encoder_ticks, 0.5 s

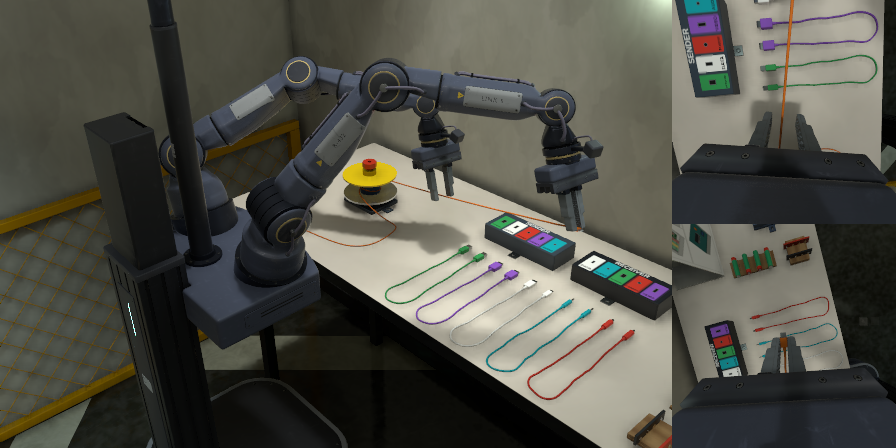R joints 9 35 -50 57 -5 69 54, 435 -649 1067, -7 -37 -93, -98 18 0, 10. L joints -29 75 31 45 -33 72 -47, 508 -240 949, -6 -28 -96, -98 18 1, 34. Torso joints 512. Base. Camera -629 -1297 1777, 52 69 -51, 77 -63 -5
2156,2442,1476,2693,1995,2837,2667,10,1713,2899,2404,2557,1678,2862,1510,34,512,0,0,2048

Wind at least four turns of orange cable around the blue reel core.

2156,2442,1475,2693,1994,2836,2667,0,1713,2904,2402,2558,1677,2855,1511,0,512,0,0,2048
